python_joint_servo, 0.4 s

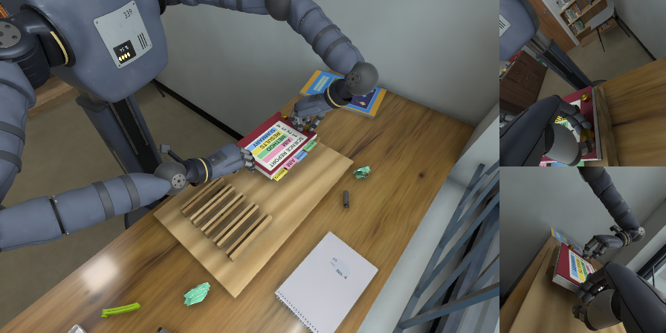R joints 64 52 -99 115 -147 5 -151, 445 -29 45, 20 46 -87, 34 80 50, 8, tips 15 35 124, 21 58 125, 4 58 125, -12 59 122, -28 61 109. L joints 85 19 -103 50 119 -105 -141, 550 175 70, 0 0 -100, 99 12 0, 13, tips 17 -33 124, 24 -60 125, 6 -60 125, -10 -42 56, -22 -42 51. Torso joints 708. Camera 714 -415 630, -33 53 -78, 87 50 -3
right.servo_j([1.123, 0.907, -1.733, 2.013, -2.558, 0.085, -2.634])
right.gripper.move(0.008)
right.move_thumb(0.015, 0.035, 0.124)
right.move_index(0.021, 0.058, 0.125)
right.move_middle(0.004, 0.058, 0.125)
right.move_ring(-0.012, 0.059, 0.122)
right.move_little(-0.028, 0.061, 0.109)
left.servo_j([1.490, 0.328, -1.798, 0.877, 2.076, -1.839, -2.468])
left.gripper.move(0.013)
left.move_thumb(0.017, -0.033, 0.124)
left.move_index(0.024, -0.060, 0.125)
left.move_middle(0.006, -0.060, 0.125)
left.move_ring(-0.010, -0.042, 0.056)
left.move_little(-0.022, -0.042, 0.051)
torso.move(0.708)

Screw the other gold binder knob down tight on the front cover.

right.servo_j([1.110, 0.904, -1.727, 2.008, -2.564, 0.083, -2.637])
right.move_middle(0.004, 0.059, 0.125)
right.move_little(-0.028, 0.061, 0.110)
left.servo_j([1.512, 0.273, -1.856, 0.901, 1.965, -1.896, -2.734])
left.gripper.move(0.000)
left.move_thumb(0.010, -0.051, 0.117)
left.move_index(0.022, -0.050, 0.121)
left.move_middle(0.006, -0.055, 0.122)
left.move_little(-0.021, -0.041, 0.051)
torso.move(0.712)
